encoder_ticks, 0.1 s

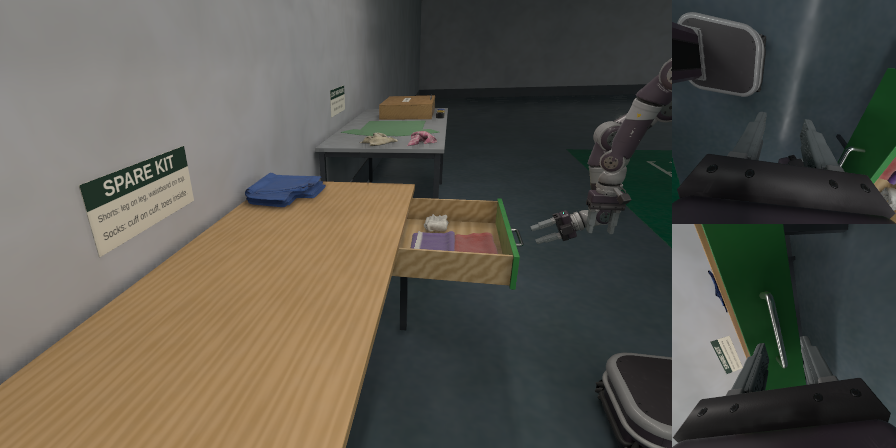R joints 0 67 48 76 -1 -77 -90, 521 -190 728, 91 0 -41, -41 0 -91, 46. L joints -33 43 14 106 1 17 -58, 376 -15 833, 0 -1 -100, 100 0 0, 49. Torso joints 707. Base. Camera 862 1402 1401, 24 -89 -38, -97 -25 -5
2052,2809,2595,2915,2042,1174,1023,46,1676,2532,2209,3254,2058,2241,1389,49,707,0,0,2048

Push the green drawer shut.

2052,2890,2595,2834,2042,1084,1025,46,1676,2532,2209,3253,2058,2241,1389,49,707,0,0,2048
